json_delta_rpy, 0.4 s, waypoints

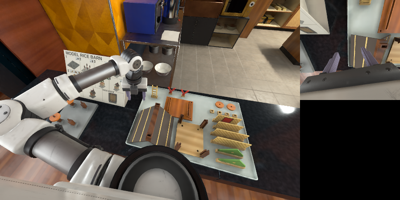R 617 133 173, 1 1 -100, 11 -99 0, 66. Base. Head 8 52. Camera 244 10 648, 61 9 -79, 14 -99 0

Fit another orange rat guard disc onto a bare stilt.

{"arm": {"position": {"x": 41.3, "y": -149.5, "z": -3.4}, "rotation": {"roll": 0.0, "pitch": -0.1, "yaw": 3.8}}, "base": {"forward": -0.1, "left": 0.2, "turn_left": 0.0}}
